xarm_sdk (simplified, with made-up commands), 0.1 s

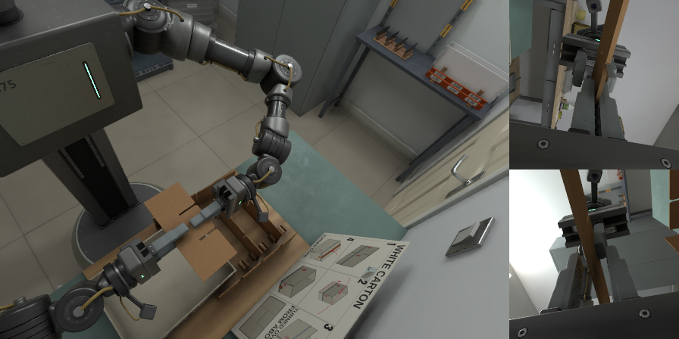R 492 29 274, 6 100 0, 0 0 -100, 26. L 494 65 274, -5 -100 0, 0 0 100, 2. Base. Camera 675 -67 852, -28 48 -83, 71 69 16
right.set_servo_cartesian([492.0, 29.2, 274.2, -90.1, -0.1, -3.5])
right.set_gripper_position(199)
left.set_servo_cartesian([493.6, 65.4, 274.1, 90.0, -0.1, -3.1])
left.set_gripper_position(19)
base.move(0.0, 0.0, 0.0)

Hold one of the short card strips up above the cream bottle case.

right.set_servo_cartesian([491.6, 28.6, 275.1, -90.1, -0.1, -3.5])
right.set_gripper_position(0)
left.set_servo_cartesian([493.6, 65.3, 274.1, 90.0, 0.0, -3.1])
left.set_gripper_position(31)
base.move(-0.1, 0.0, 0.0)
